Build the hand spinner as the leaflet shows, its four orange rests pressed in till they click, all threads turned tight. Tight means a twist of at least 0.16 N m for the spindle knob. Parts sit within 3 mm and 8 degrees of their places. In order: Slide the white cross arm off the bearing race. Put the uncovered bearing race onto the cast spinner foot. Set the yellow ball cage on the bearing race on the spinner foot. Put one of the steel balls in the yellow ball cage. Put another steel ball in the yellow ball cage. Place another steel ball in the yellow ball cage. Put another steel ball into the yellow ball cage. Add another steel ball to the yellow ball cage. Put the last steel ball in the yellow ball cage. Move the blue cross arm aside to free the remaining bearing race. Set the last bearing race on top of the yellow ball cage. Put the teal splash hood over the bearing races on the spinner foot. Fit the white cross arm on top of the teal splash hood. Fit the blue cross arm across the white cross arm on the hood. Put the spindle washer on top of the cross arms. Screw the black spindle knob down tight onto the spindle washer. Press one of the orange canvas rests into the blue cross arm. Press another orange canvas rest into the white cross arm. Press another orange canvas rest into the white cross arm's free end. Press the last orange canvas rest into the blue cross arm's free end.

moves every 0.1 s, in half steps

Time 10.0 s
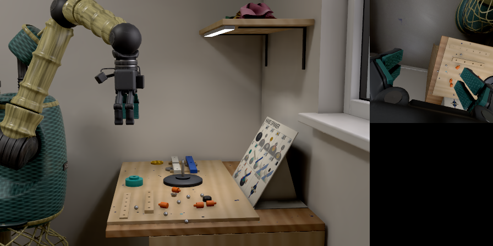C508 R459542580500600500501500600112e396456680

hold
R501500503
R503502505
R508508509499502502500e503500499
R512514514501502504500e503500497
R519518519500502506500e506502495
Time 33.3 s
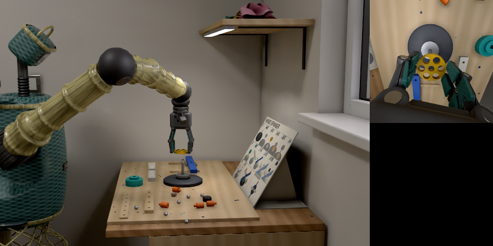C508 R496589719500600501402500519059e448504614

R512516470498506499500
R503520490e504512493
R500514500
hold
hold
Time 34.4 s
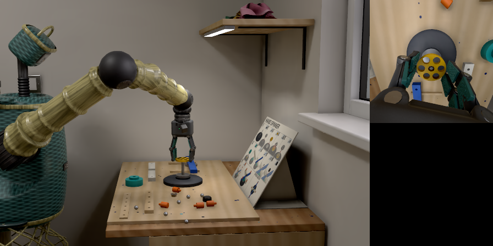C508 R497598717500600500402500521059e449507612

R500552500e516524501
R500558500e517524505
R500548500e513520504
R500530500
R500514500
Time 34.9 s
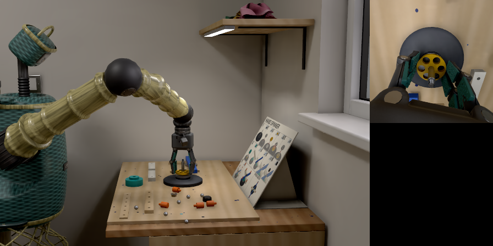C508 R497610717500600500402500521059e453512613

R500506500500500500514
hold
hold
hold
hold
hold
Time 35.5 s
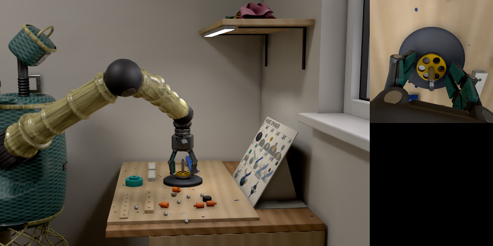C508 R497611717500600500402500521073e453512613

R499480497
R499462489500500500497
R497464463e478490464
R498478434e472500441
R497494411500498500490e466508422
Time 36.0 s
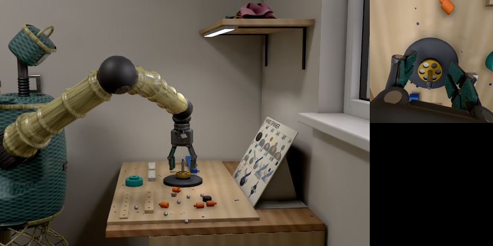C508 R497605709500600500402500521070e448510606

R496504400500498500479e461512417
R495508396e457516415
R496508394499500502490e453520416
R496510392497498501500e451522417
R498510394498498499492e449524421
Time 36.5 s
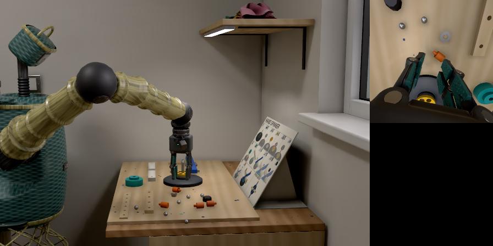C508 R496606684500600501402500520038e436515582

R498508394e447524422
R495508396e446526426
R496508406e450524438
R497506422497498501500e459522451
R498504447
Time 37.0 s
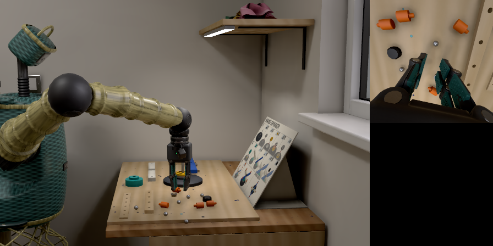C508 R495609655500600500402500519030e422522564

R498502468
R500500487
R501498498500500500500
hold
hold
hold
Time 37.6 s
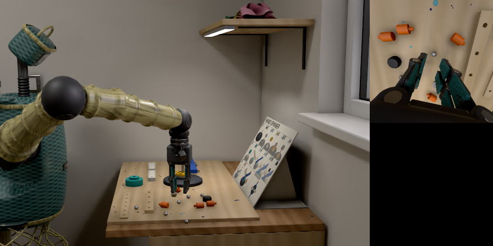C508 R495609651500600500402500519030e420523561

hold
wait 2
R499510502
R499524502
R500534500
R500534500
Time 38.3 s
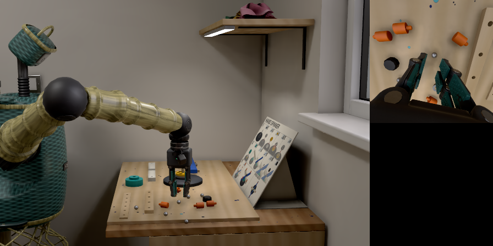C508 R495614651500600500402500519030e421524562

R500528500
R499518502
hold
hold
R500498500500500500479
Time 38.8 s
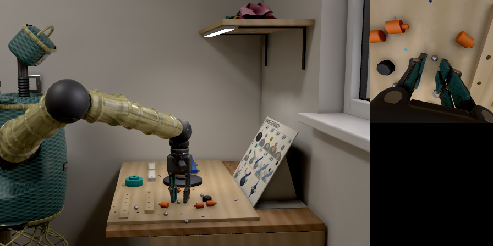C508 R495618651500600500402500519030e422525562

Re501508496
hold
hold
hold
hold
R500480500
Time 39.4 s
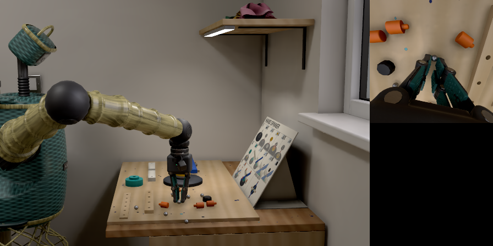C508 R495618651500600500402500518013e422526561

R499458502
R499434510
R500424525e497470516
R503438556e518468535
R507460586e541464557
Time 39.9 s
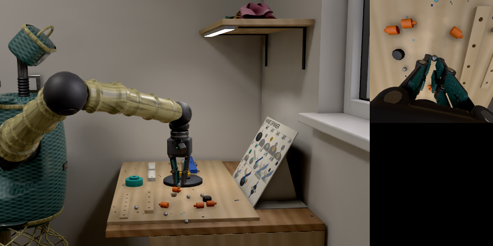C508 R495603656500600500402500518013e422519565

R509474604e553464571
R508478607e554466576
R506480607e551470577
R506480607e547474578
R506480607e544476581
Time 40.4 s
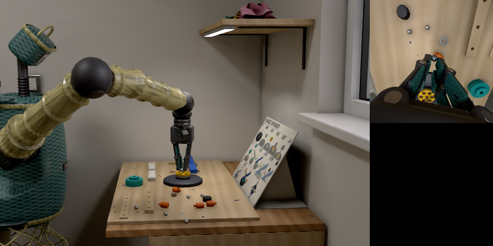C508 R497596684500600500402500519013e436510586

R508478607501502498500e543476585
R508478607e541478584
R506480607e538482585
R507482605502500501500e534486586
R506484600e530488585
